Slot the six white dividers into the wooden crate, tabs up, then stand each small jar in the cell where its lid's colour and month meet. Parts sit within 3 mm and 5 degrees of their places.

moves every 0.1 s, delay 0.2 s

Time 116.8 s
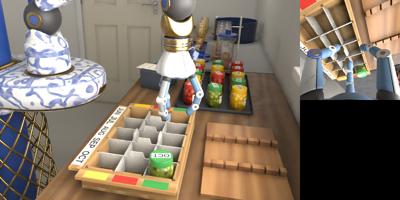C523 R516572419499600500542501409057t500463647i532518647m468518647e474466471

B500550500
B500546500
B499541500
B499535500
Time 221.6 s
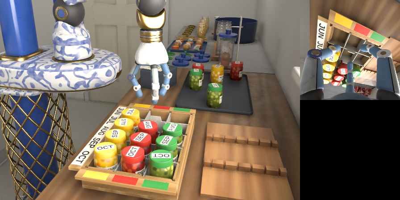C523 R503573446501600498594499465058t500463647i532519647m468519646e479463507

R523499549501499501500
R523500549501499501500
R523500549501499500500e500498527
R522500549501499500500e500499527
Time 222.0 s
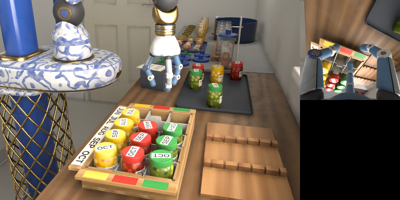C523 R513573468500600498594499466058t500463647i532519647m468519646e478459520

R522500549501499500500e499500525
R523500549501499500500e499501524
R523500549501498500500e500502523
R522500548e500503523
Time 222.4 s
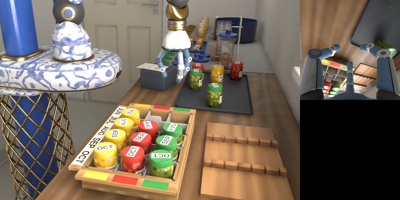C523 R524573489500600499594500467058t500463647i532519647m468519646e478459532

R522500548
R523499548501499500500
R523500549
R522500549
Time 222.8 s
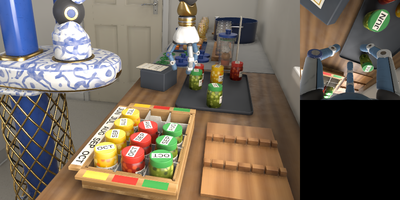C523 R534573511500600499595500469058t500463647i532519647m468519646e478460543

R522500549501499500500
R522500548e505513523
R522500548500499500500
R519501541
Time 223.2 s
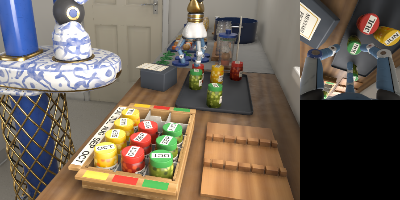C523 R544573532499600499595501470058t500463647i532519647m468519646e479464552

R513503528501499499500
R507503515
R503502506
hold
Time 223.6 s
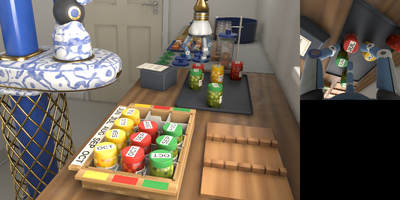C523 R551574548499600499596501471058t500463647i532519647m468519646e482470560

hold
R500499499
hold
hold
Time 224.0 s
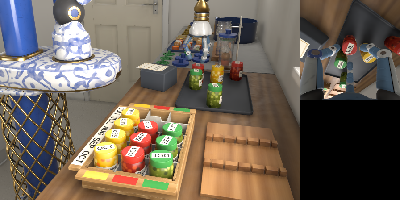C523 R552574549499600500596500471058t500463647i532519647m468519646e482471561

R500499499
hold
R500500499
hold
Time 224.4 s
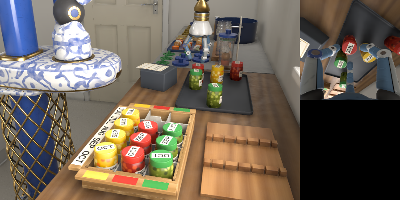C523 R552574548500600500596500471058t500463647i532519647m468519646e482470561

hold
R499509500
R499519500
R499523500
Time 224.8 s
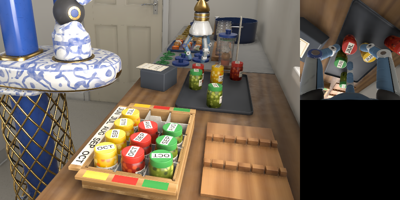C523 R552575548500600500596500471058t500463647i532519647m468519646e482471561

R500520500
R500511500
R500504500
hold
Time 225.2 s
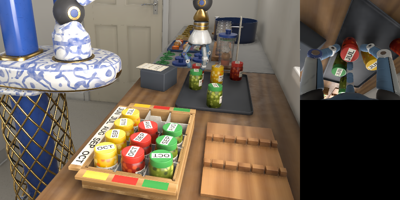C523 R552584548499600500596501471058t500463647i532519647m468519646e485474561

hold
Rt500504500i498498500m502499500
Rt500506500i496497500m504497500
Rt500506500
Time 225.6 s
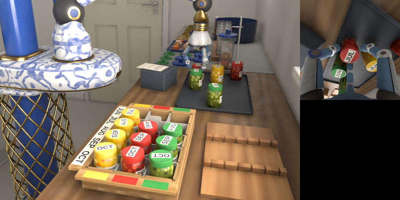C523 R552584548500600500596500471058t500463647i532519647m468519646e486475561

Rt500506500i496498500m504498500
Rt500501499i496498500m504498500
Ri496498500m504498500
Rt500502500i499499500m500499500
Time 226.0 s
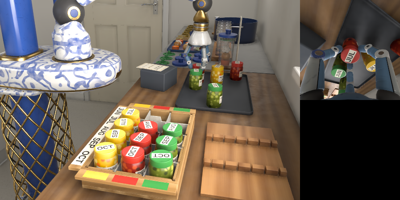C523 R551584548500600500596500471047t500470647i528516647m472516646e486475561

Rt500509498i492496497m507496497
Rt500516495i485491494m515492494
Rt500519493i480488491m520489491
R500498500t500517493m520488491
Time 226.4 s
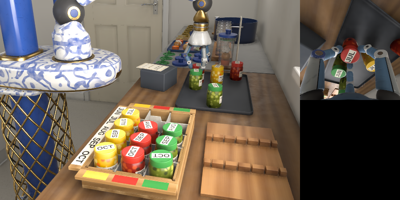C523 R551584548500600500596500471044t500471647i526516646m473515646e486475561

R500489500
R500478500
R499465499i480487490
R498457497e484483497
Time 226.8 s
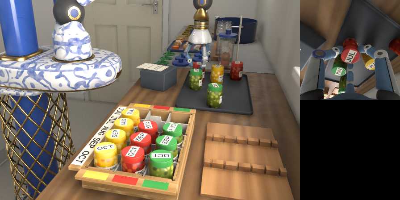C523 R552581548500600500596500471042t500473646i526516646m474516646e485474561

R495460489500503500500
R492468480500507501500
R487479468500510501500
R484488458500512500500
